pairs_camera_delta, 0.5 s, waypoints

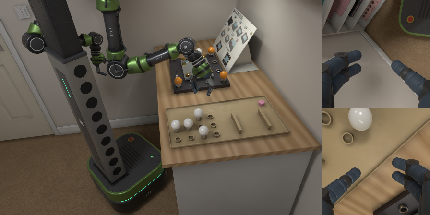R 199 -80 1182, 13 78 62, -80 -29 53, 48, tips 0 -33 145, 12 32 147, -12 32 147. L -357 -247 1635, 41 54 74, -65 74 -19, 46, tips 0 32 145, 12 -31 147, -12 -30 147. Base. Camera 1594, -12 -79 -61

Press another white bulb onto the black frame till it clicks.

R: position x=-16 y=+137 z=-141 rotation rx=+2.5 ry=+18.5 rz=+15.0 grip=+1 thumb thumb_x=+0 thumb_y=+0 thumb_z=+0 index index_x=+0 index_y=+0 index_z=+0 middle middle_x=+0 middle_y=+0 middle_z=+0 | L: position x=+0 y=+0 z=+0 rotation rx=+0.1 ry=+0.0 rz=+0.0 grip=+1 thumb thumb_x=+0 thumb_y=+1 thumb_z=+0 index index_x=+0 index_y=+0 index_z=+0 middle middle_x=+0 middle_y=+0 middle_z=+0 | base forward=+0 left=+0 turn_left=+0.0
